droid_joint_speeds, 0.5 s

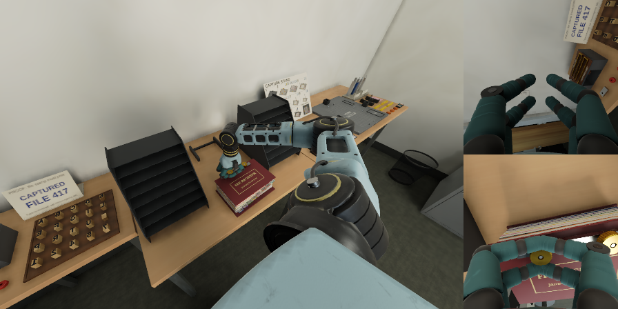R joints 44 79 -61 102 79 -75 135, 420 -413 81, 0 1 -100, -40 -92 -1, 0, tips 19 -3 108, 19 3 108, -19 3 108, -19 -3 109. L joints 44 86 -55 135 -3 -48 90, 550 300 333, 98 0 -17, -17 0 -98, 13, tips 19 15 131, 19 -15 131, -19 -15 131, -19 15 131. Torso joints 700. Base. Head -49 43. Camera 108 -63 645, 48 -55 -69, -75 -66 0

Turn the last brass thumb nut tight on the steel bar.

[-0.04, -0.01, 0.05, 0.00, -0.02, -0.02, 0.53, 0.90, 0.000, -0.041, 0.006, 0.000, 0.049, 0.012, 0.000, 0.048, 0.010, 0.000, -0.049, 0.010, 0.00, 0.00, 0.00, 0.00, 0.00, 0.00, 0.00, 0.88, 0.000, 0.000, 0.000, 0.000, 0.000, 0.000, 0.000, 0.000, 0.000, 0.000, 0.000, 0.000, 0.000, 0.000, 0.000, 0.000, 0.00, 0.00]
